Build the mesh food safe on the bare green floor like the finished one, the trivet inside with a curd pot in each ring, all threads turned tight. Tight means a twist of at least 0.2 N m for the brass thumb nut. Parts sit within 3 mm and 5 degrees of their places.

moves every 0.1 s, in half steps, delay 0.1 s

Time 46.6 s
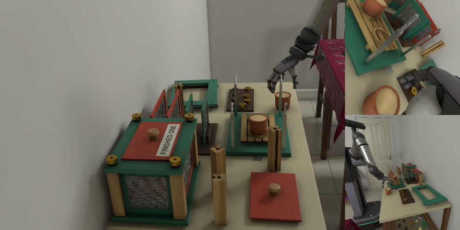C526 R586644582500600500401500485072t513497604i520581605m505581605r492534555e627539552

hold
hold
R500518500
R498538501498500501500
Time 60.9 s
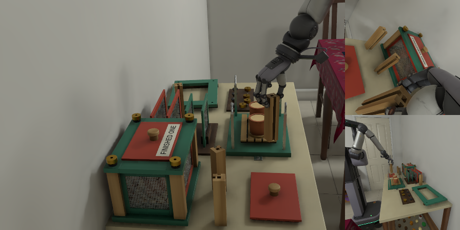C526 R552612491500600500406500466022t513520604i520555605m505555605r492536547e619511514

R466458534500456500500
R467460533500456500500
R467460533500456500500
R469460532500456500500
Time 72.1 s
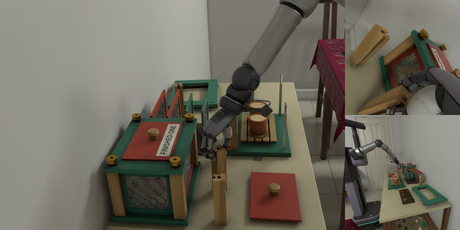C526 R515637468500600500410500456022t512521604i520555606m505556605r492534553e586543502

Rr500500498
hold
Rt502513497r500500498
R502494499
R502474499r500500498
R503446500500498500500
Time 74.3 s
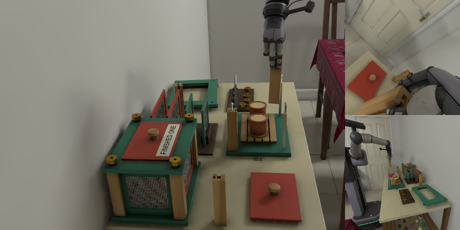C526 R560589501499600500468500405022t513521604i520555605m505556605r492536547e630538553

R544514531500478497500
R521524514
R507520502
hold
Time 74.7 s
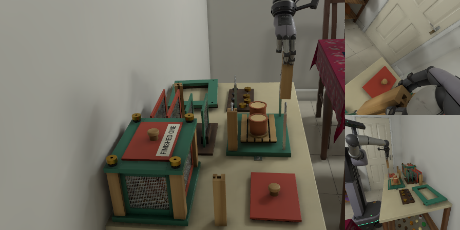C526 R567591506500600500481500402022t513521604i520555605m505556605r492536547e637544558

R500502497
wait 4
R499500498
hold
hold
hold
R499500496499500498500
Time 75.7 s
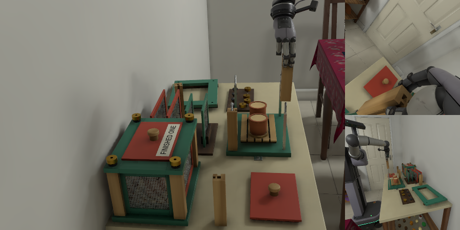C526 R567592506500600500481500402022t513521604i520555605m505556605r492536547e636544558

R499504496498500497500
R498512497
R499518498
R500528497
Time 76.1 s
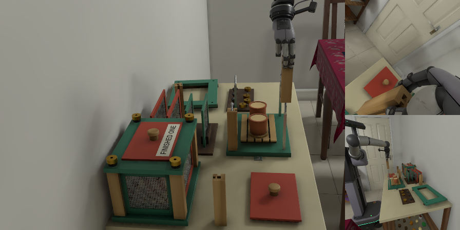C526 R567593506502600499481499402022t513521604i520555605m505556605r492536547e636544558

R502536499e498518507
R502542499
R502542499
R500528497
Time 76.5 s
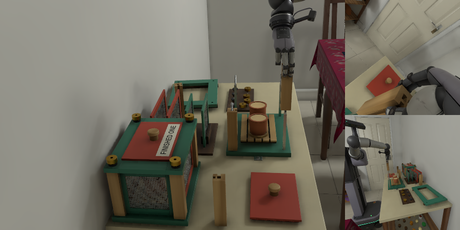C526 R567600506502600499481499402022t513521604i520555605m505556605r492536547e635547559

R500514497
hold
R500500497
hold
R500502497
R500520497
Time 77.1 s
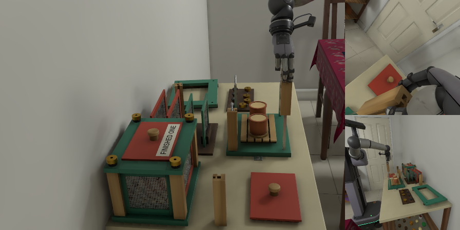C526 R567603506502600499481499402022t513521604i520555605m505556605r492536547e635548559

R502540499
R502562499
R500572500500502500500
R500578497
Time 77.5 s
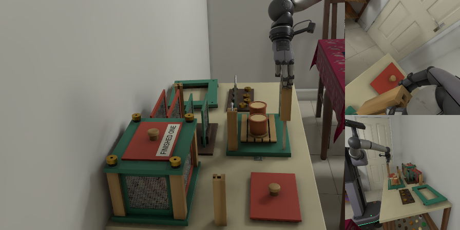C526 R567610506502600499481499402022t513521604i520555605m505556605r492536547e633550559

R500580497
R500578497
R502572499
R502556499
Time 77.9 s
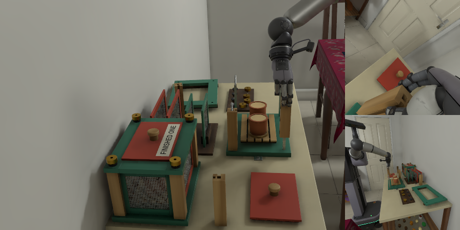C526 R567624506502600499480499402022t513521604i520555605m505556605r492536547e629553559

R502540499
R502528499
R502520499
R502514499
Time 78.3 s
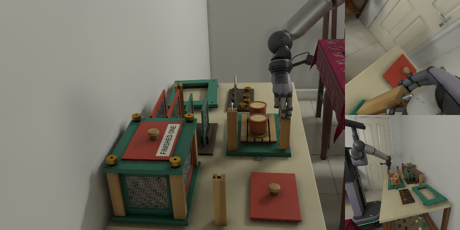C526 R567631506502600499480499402022t512521604i520555605m505556605r492536547e627555559

hold
hold
hold
Rt501506499i500496499m500497499
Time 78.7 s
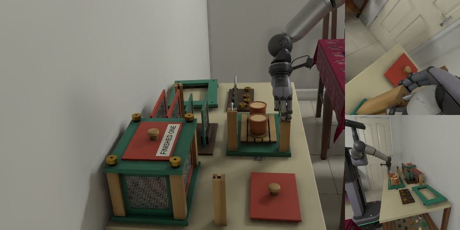C526 R567633506502600499480499402023t512521604i520556606m505556605r492536547e627555559

Rt501500500i500499500m500499500
Rt500499500i500501500m500501500
Rt500498500i500503500m500503500
Rt500497500i500504500m500504500
Rt500495500i500507500m500505500r500499502
Rt500496500i500505500m500504500r500499504
Rt500498500r500499506
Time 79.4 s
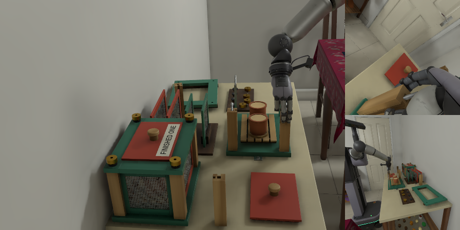C526 R567633506502600499480499402033t512516604i520562606m505562605r492535548e627555559

hold
Rr500499504
R499484498t500499500m500501500
R499462498r500500502
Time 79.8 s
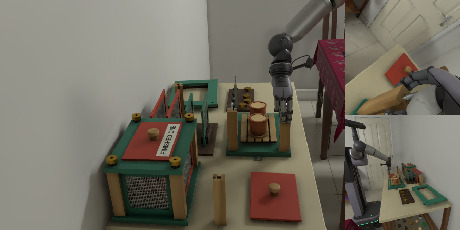C526 R567632506502600499480499402036t512515604i520564606m505563605r492534554e627555559

R497430492500504500500t500497500i500502500m500503500
R491404485500508500500e523474500
R490410480500510500500e518484501
R492442486e512508506
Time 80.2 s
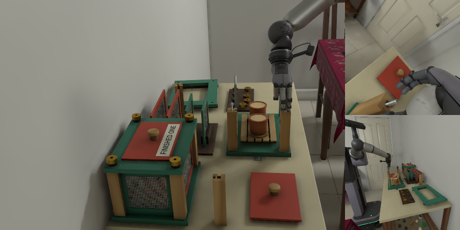C526 R566619504502600499476499403041t512513604i520565606m506566605r492534555e630551559

R497476492e509530511
Re505544514
Re504544512
Re506542511
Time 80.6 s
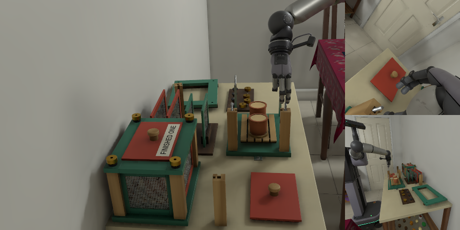C526 R565616504502600499475499403041t512512604i520566606m506566605r492534555e631555560

Re505542509
R489492483500510500500i500501500
R469482460500524500500
R453482435500538500500e457482483
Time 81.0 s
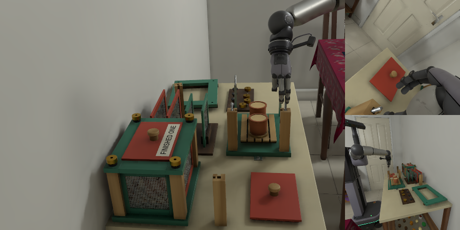C526 R564615503502600499472499404041t512512604i520566606m506566605r492534555e632562562

R444488424500544500500
R443498423501546502500
R441500424501546502500
R444502424501546502500
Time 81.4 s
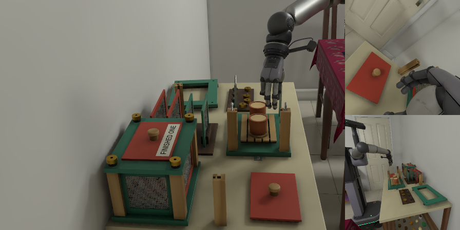C526 R555614491502600499449500414041t512512604i520566606m506566605r492534555e622557558

R443502423500546500500
R443502423500546500500e430452433
R443502423500546500500e431456424
R444502424500546503500e434460417
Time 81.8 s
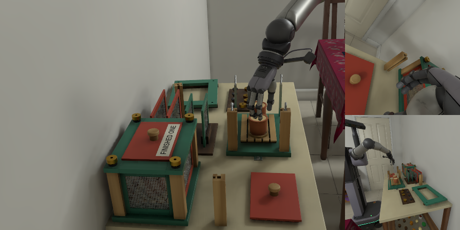C526 R544614478502600500428501431041t512512604i520566606m506566605r492534555e610549548

R444502424500546503500e439462411
R444502424500548503500e441474407
R443502423501548502500e443486403
R443502423500548500500
